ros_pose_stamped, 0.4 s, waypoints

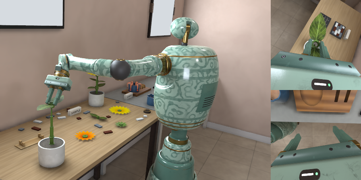R 405 -536 989, 0 0 -100, 49 -87 0, 110. L 202 763 1105, -33 55 -77, 85 52 0, 26. Base. Camera -810 1314 1508, 65 -70 -28, -71 -70 9
right_pose: {position: {x: 0.4046, y: -0.5361, z: 0.9894}, orientation: {x: 0.967, y: 0.255, z: 0.001, w: 0.001}}
right_gripper: {position: 0.1100}
left_pose: {position: {x: 0.2018, y: 0.7629, z: 1.1050}, orientation: {x: -0.459, y: -0.820, z: -0.168, w: 0.296}}
left_gripper: {position: 0.0259}
base: {forward: 0.0000, left: 0.0000, turn_left: 0.000}

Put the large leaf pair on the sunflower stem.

right_pose: {position: {x: 0.4051, y: -0.5362, z: 0.9896}, orientation: {x: 0.967, y: 0.255, z: 0.000, w: 0.001}}
left_pose: {position: {x: 0.2011, y: 0.7634, z: 1.0149}, orientation: {x: -0.459, y: -0.820, z: -0.167, w: 0.297}}
left_gripper: {position: 0.0190}
base: {forward: 0.0000, left: -0.0001, turn_left: 0.000}
